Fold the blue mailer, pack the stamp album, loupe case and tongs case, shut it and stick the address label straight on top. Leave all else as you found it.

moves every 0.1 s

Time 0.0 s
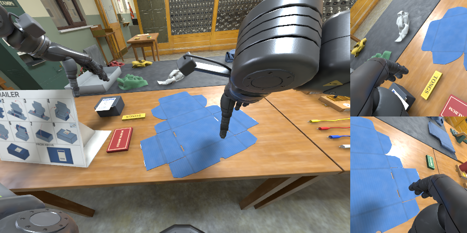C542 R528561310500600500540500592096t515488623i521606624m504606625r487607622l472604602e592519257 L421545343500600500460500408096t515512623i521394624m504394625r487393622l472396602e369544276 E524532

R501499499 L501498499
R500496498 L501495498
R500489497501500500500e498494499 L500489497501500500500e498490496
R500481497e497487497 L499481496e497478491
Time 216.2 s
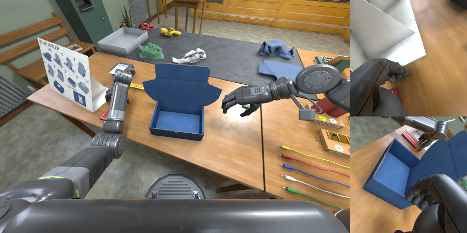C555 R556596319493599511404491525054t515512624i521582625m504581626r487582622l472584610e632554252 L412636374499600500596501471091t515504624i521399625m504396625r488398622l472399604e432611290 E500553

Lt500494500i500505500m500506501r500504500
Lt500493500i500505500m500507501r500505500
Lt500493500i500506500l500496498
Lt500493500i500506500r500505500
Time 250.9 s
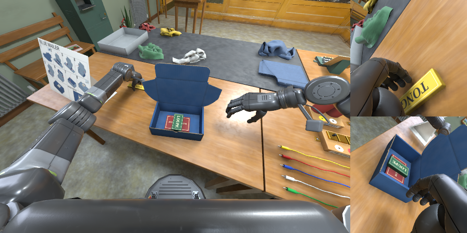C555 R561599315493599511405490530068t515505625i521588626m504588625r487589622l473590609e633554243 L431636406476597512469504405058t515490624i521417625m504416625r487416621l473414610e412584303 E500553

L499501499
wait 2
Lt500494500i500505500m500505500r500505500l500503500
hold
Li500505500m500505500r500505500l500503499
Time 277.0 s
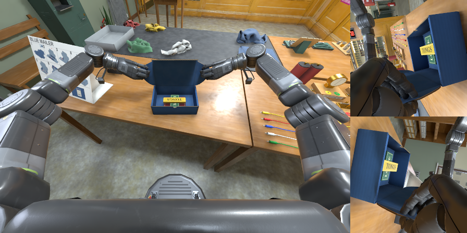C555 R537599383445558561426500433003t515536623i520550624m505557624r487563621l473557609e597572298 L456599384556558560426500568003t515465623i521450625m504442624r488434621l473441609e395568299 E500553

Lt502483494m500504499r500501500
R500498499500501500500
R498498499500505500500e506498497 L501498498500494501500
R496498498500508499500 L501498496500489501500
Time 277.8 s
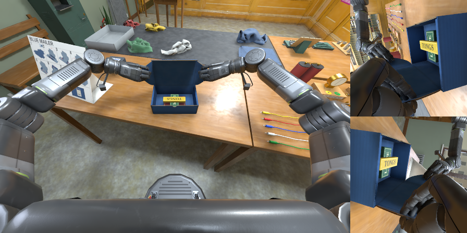C556 R535599380460558571413501450001t515536623i520550624m505555623r487563621l472556609e606572292 L457599379539559571413500549001t514464623i518451624m504445623r488436621l472441609e386568291 E500553

R487499485500519500500 L514498485501482500500
R485499486500519500500i500488495m499498499r500499500l500498499 L515498487501481500500e487482490
R484499489500519500500m499498500l500498499 L517498489501480500500
R483499491500519501500e505476501 L517498492500481500500t504482494m500502500r500501500e499462504
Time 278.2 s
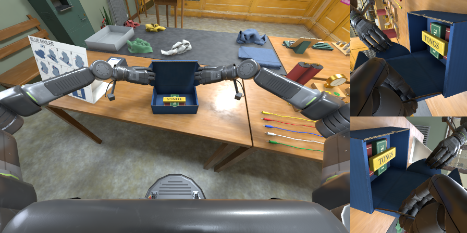C555 R530599376481558579403501475000t517537623i523549624m504553623r487562621l472554608e612568287 L463600375518558579403499523001t514464623i517452624m504446623r488436621l472441609e380561287 E500553

R485500493500515501500t501517494r500499500l500500501 L515498494500485499500e505464508
R488500495500512500500 L513498496500488500500e507478508
R489499497500510500500 L512498497500490500500t503483494i502515494r500501500e505495506
R489500498500510500500 L511498498500490500500e506513506
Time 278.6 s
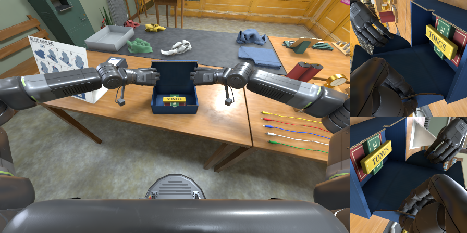C555 R525599374494558581400500492000t517537623i524549625m504553623r487561621l473554609e611562289 L467599374506558581400500507000t515463623i520450625m504448623r488437621l472441609e382552290 E500553

R490500498500509500500i496488495m501498500r500499500l500499500 L509499498501491500500t501484495i501517493m500502500
R494503495504506500500 L506503495505494500500
R497507490508503500500 L503507491508497500500t500482494i498515493r500501500
R500510488509501500500i496486493m500499499r500499500l500499500 L500510488509499500500
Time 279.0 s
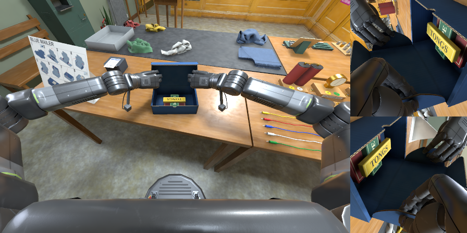C555 R523601372499552586400500499000t517537623i523550625m505552623r487560621l473554609e611568288 L469601372500552585400500500000t516464624i522452625m504449623r488438621l472441609e382562289 E500553

R500511488509500500500e504522488 L500511488510499500500
R501512490510500500500e503523488 L500512489510500500500
R501512490510501499500 L500513490510500500500
R501513491510501499500i496487494r500499500l500499499 L499513491509500500500
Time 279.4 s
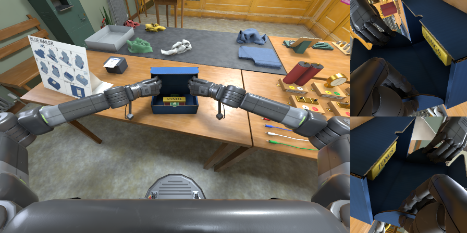C555 R523604368499539592400500499000t517537623i524549625m505551623r487559621l473553609e612577283 L469604368501539592400501500000t516464624i523452625m504449623r488438621l472441609e380574284 E500553

R501513491509501500500 L499514491509499501500
R501514492509500500500 L499515492509499501500
R500516493510500499500 L500516492510499501500
R500516494510500499500 L500516493510500500500
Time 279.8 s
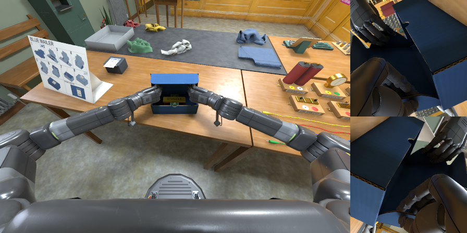C555 R523609365498526597400500498000t517536623i527549625m505551622r487558621l473552608e612589276 L469609365500526596400500500000t515464624i523452625m504449623r488438621l472441609e380586277 E500553

R501515494508501500500 L499515494509500500500t502481493r500501500
R502510497505501500500 L499510497
R501505499502501499500t502517494i493487494r500499500
L499503500500499501500
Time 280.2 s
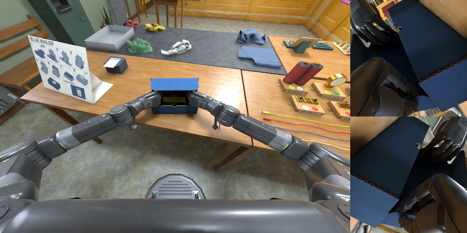C555 R523612364499520598400499499000t516536623i525549625m505551622r487558621l473552608e610597271 L469611364501520598400501500000t515464624i523452625m504449623r488439621l472441609e382594272 E500553

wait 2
Rt504516494r500499500 L499502500
Rt502508498i497493497
Rt500499500i501500500r500501500
R502501501i501501500m500501500r500502500l500501500 Lt503481493i496515493r500501500
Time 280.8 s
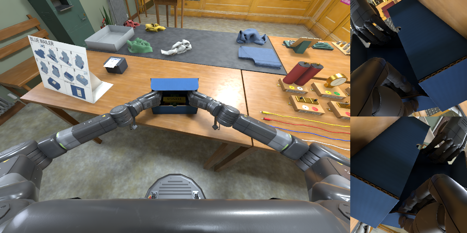C555 R523612364499520598400500499000t516535624i524550625m505551622r487557621l473552608e610597271 L469611364500519598400500500000t515464624i523452625m504449623r488439621l472441609e382594272 E500553

Rt500499500i501502500m500502500r500503500l500502500
Rt500499500i500503500m500503501r500503500l500503500
Rt501498499i500504500m500504500r500504500l500504500
Rt500491500i501515501m500511502r500509501l500510500
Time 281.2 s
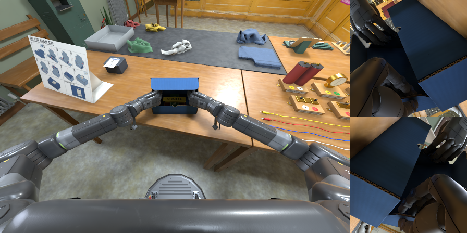C555 R523612364499520598400500499007t515532624i524552625m505554623r487561621l473555608e610597271 L469612364500519598400500500000t515464624i521451625m504449623r488440621l472441609e382594272 E500553

Rt500485500i499518501m500517502r500514501l499514501
Rt500481500i498521500m500518502r500513501l499516501
Rt500483500i497519499m500516501r500516500l500520501
Rt500484500i498519499m500518500r500518500l500520500 Lt505481493
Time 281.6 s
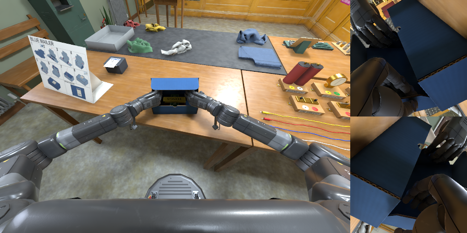C555 R523612364499520598400500499048t515513624i523576626m504575625r487578622l472575610e610597271 L469612364500519598400500500000t514464624i521451625m504449623r488440621l472441609e382594272 E500553

Rt500484500i499518500m500519500r500520500l500518498
Rt500487500i499514500m500517500r500515500l501512497
Rt500494500r500507499l500509497
Rr500501499
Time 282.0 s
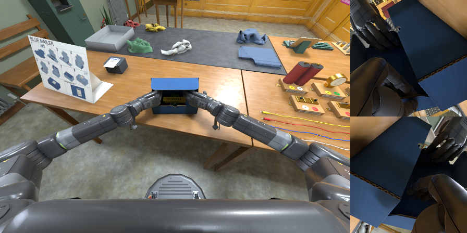C555 R523612364499520598400500499085t515496624i521596625m504596625r487598622l473595607e610597271 L469612364500519598400500500000t515464624i521451625m504449623r488440621l472441609e382594272 E500553

Rr500499500
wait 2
R500499499
hold
R500499498
R501499497
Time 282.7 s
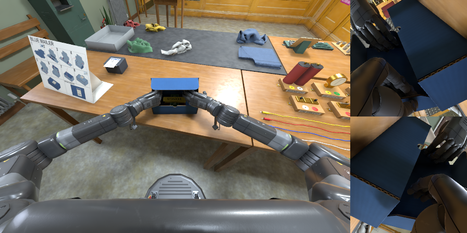C555 R523612364499520598400500499085t515497624i521596625m504597625r487597622l472596607e610597271 L469612364500519598400500500000t515464624i521451625m504449623r488440621l472441609e382594272 E500553

R501499495
R501499492
R500498485
R501498478
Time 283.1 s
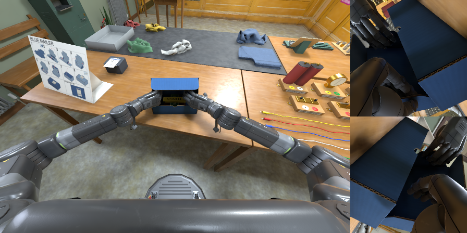C555 R523612359499520598400500499085t515497624i521596625m504597625r487597622l472596607e611597269 L469612364500519598400500500000t515464624i521451625m504449623r488440621l472441609e382594272 E500553

R504497473497500500500
R510496471493500500500
R519493473488500500500
R529492478481500500500
